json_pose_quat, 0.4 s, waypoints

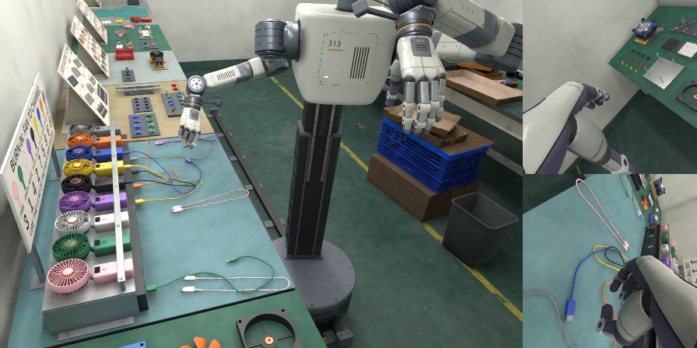R -5 -506 78, 10 -36 -93, 96 28 0, 10, tips 18 29 106, 18 65 108, 6 43 74, -10 40 66, -21 39 60. L 607 -16 498, 0 0 -100, -100 0 0, 96, tips 15 12 123, 21 -106 124, 4 -106 125, -13 -107 122, -28 -104 102. Base. Camera 1285 -321 791, -84 6 -54, 4 100 5
{"right": {"position": [-0.005, -0.506, 0.078], "rotation": [0.152, 0.589, 0.785, -0.115], "gripper": 0.010, "thumb": [0.018, 0.029, 0.106], "index": [0.018, 0.065, 0.108], "middle": [0.006, 0.043, 0.074], "ring": [-0.010, 0.040, 0.066], "little": [-0.021, 0.039, 0.060]}, "left": {"position": [0.607, -0.016, 0.498], "rotation": [0.000, 0.707, -0.707, 0.000], "gripper": 0.096, "thumb": [0.015, 0.012, 0.123], "index": [0.021, -0.106, 0.124], "middle": [0.004, -0.106, 0.125], "ring": [-0.013, -0.107, 0.122], "little": [-0.028, -0.104, 0.102]}, "base": [0.000, 0.000, 0.000]}

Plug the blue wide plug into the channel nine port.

{"right": {"position": [-0.009, -0.506, 0.067], "rotation": [0.123, 0.674, 0.722, -0.094], "gripper": 0.013, "thumb": [0.018, 0.027, 0.106], "index": [0.018, 0.066, 0.108], "ring": [-0.010, 0.040, 0.065], "little": [-0.021, 0.039, 0.059]}, "left": {"position": [0.607, -0.015, 0.497]}}
